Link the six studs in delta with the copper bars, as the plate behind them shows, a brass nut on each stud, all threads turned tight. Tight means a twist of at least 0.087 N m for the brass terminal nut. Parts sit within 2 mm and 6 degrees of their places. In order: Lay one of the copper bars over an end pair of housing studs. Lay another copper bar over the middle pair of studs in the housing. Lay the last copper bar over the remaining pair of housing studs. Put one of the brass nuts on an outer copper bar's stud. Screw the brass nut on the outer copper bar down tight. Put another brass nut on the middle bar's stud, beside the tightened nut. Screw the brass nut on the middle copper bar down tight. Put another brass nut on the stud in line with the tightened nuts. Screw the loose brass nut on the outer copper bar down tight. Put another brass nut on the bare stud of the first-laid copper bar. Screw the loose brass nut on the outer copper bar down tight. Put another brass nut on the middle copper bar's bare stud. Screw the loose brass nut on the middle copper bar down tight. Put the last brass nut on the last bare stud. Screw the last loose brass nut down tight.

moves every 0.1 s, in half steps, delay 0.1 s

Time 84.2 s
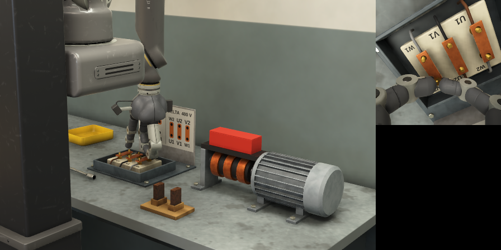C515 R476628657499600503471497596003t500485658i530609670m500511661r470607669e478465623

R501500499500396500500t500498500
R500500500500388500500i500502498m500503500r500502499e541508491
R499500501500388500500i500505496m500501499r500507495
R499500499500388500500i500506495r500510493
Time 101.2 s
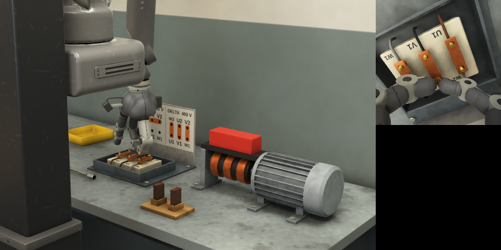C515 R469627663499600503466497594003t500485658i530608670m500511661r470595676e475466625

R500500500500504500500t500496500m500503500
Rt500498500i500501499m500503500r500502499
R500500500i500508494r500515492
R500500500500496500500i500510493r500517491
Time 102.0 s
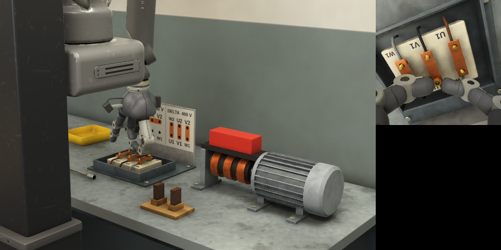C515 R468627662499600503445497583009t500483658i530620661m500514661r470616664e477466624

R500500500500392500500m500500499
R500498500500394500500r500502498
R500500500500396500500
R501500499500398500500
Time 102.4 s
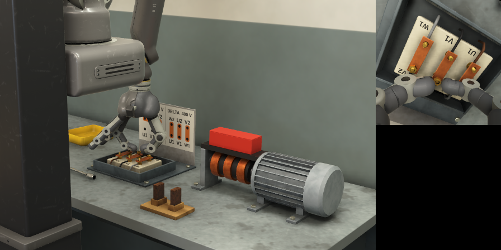C515 R469627662497600501401497513008t500483658i530625657m500514660r470620661e488469621

R501500499500398500500r500505496
R500500500500400500500
R500500500500410500500t500505500m500495500r500502498
R500500500500436500500
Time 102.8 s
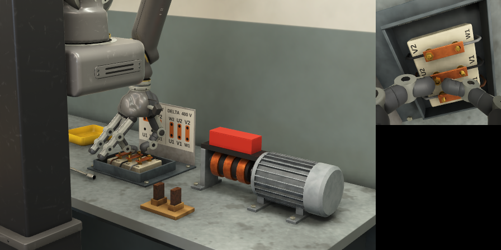C515 R469627662498600498421497439008t500483658i530625657m500514660r470624657e496473619

R500502500500480500500t500505500m500495500
R499500499500542500500t500500499m500499499e476488508
R499500499500586500500t500502498i500499501m500496497r500498502
R499500499500602500500t500504496i500495505m500493495r500493506
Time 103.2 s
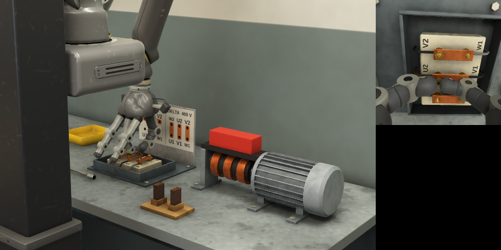C515 R469627662498600498430497429003t500486659i530625657m500512661r470625657e496473619

R500500500500606500500t500506496i500492507m500492495
R500500500500606500500i500492507r500492506
R500498500500606500500i500492506r500492506
R500498500500608500500i500492506r500492506
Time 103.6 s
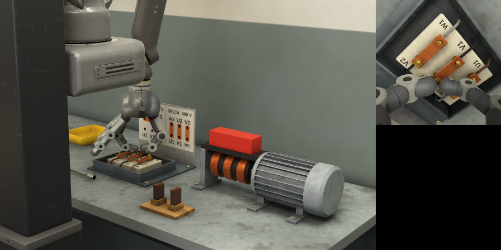C515 R469627662497600500400497502003t500485658i530618663m500511660r470617663e488469622

R500500500500610500500i500493505r500492505
R500500500500610500500i500493505r500492505
R500498500500606500500t500505498i500497502m500493497
R500498500500580500500t500502499i500501499m500497499r500501500
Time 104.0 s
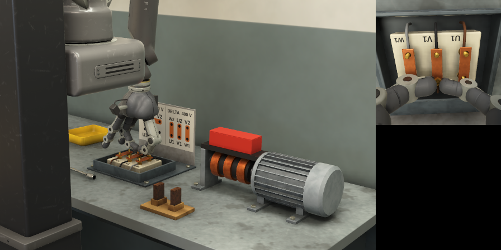C515 R469627663498600502436497577003t500485658i530609670m500511660r470607670e478467624

R500500500500544500500t500499500i500504497m500501500r500505497
R500500500500480500500t500498500m500502500
R500500500500418500500t500497500m500503500
R501500499500392500500r500502499
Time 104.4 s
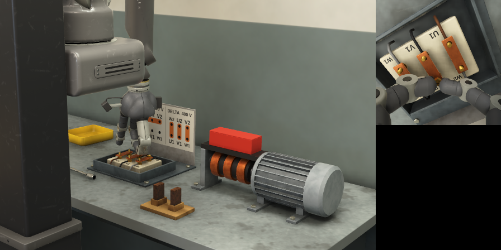C515 R469627663499600503461497592004t500485658i530607671m500512660r470609669e474466625

R501500499500388500500i500510493r500507495
R500500500500388500500t500500499i500508494r500510492
R500500500500388500500i500514489
R500500500500390500500r500508494
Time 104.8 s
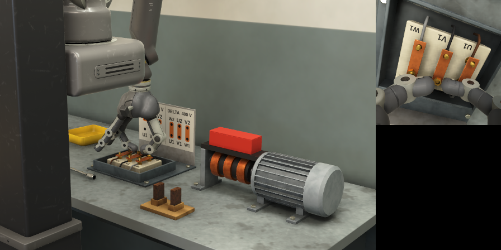C515 R469627662497600501405497530008t500483658i530613667m500514660r470616664e485468622

R501500499500394500500r500505496
R500500500500396500500i500504496r500503497
R499500499500398500500t500501500i500502498m500499500
R500500500500418500500t500505500i500502498m500495500
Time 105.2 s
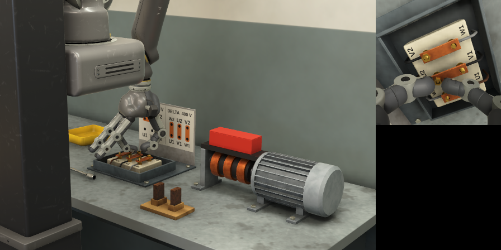C515 R469627662498600499414497449008t500483658i530623659m500514660r470624658e494472620

R501500501500446500500
R500500500500498500500t500505500m500495500e489496503
R500500497500562500500t500500499m500498498e471484509
R499500499500598500500t500502498i500501499m500495497r500502498
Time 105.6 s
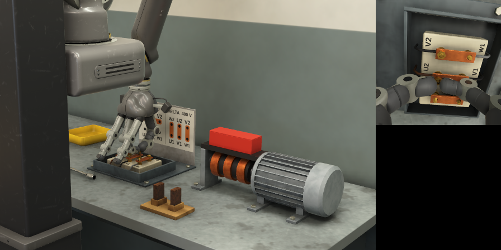C515 R469627662498600498433497426002t500486659i530622660m500512661r470620661e494472620

R500500500500608500500t500504496i500497503m500492495r500498501
R500500500500608500500t500505496i500493506m500492495r500495504
R500500500500610500500t500506496i500491507m500491495r500494504
R500500500500612500500t500506497i500492506r500496503
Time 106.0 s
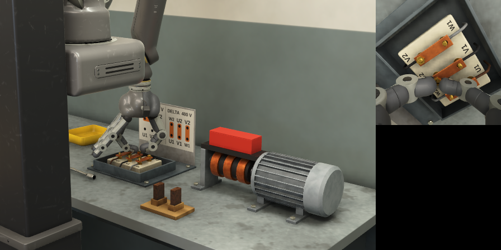C515 R469627662497600500401497489003t500485658i530618663m500511660r470614666e488470622

R500500500500610500500i500494504r500498502
R500500500500610500500i500496503
R500500500500612500500i500495503r500499500
R500500500500596500500t500503498i500498501m500495497r500499500
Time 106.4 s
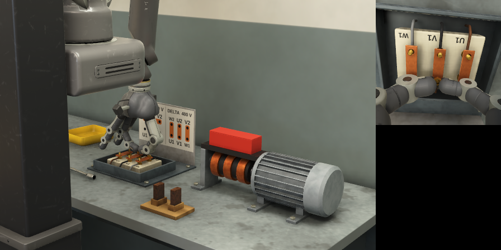C515 R469627663498600502427497569003t500485658i530610669m500511660r470609670e478467624

R500500500500564500500t500501500i500501499m500499500r500501500
R500500500500536500500t500498500i500504498m500501500
R501500499500514500500t500497500m500503500
hold
